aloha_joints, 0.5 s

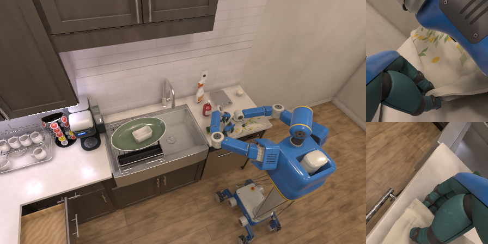R joints 80 14 -76 76 84 -63 -11, 495 164 934, -2 -27 -96, 5 96 -27, 33, tips 16 22 124, 21 71 125, 4 69 125. L joints 58 52 -55 77 113 -67 -64, 605 146 969, 0 -9 -100, -1 100 -9, 1, tips 16 -35 125, 21 -51 126, 6 -51 125. Torso joints 655. Base. Camera -391 1103 2475, 57 -30 -77, -39 -92 7
[1.020, 0.910, -0.959, 1.348, 1.975, -1.171, -1.125, 0.01, 0.016, -0.035, 0.125, 0.021, -0.051, 0.126, 0.006, -0.051, 0.125, 1.390, 0.243, -1.334, 1.325, 1.472, -1.103, -0.193, 0.34, 0.016, 0.022, 0.124, 0.021, 0.071, 0.125, 0.004, 0.069, 0.125, 0.655, 0.000, 0.000, 0.000]

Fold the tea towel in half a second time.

[1.021, 0.910, -0.959, 1.349, 1.975, -1.171, -1.124, 0.00, 0.020, -0.077, 0.103, 0.018, -0.024, 0.112, 0.005, -0.038, 0.118, 1.392, 0.254, -1.334, 1.338, 1.473, -1.112, -0.188, 0.19, 0.015, 0.029, 0.124, 0.021, 0.063, 0.126, 0.004, 0.060, 0.125, 0.655, 0.000, 0.000, 0.000]
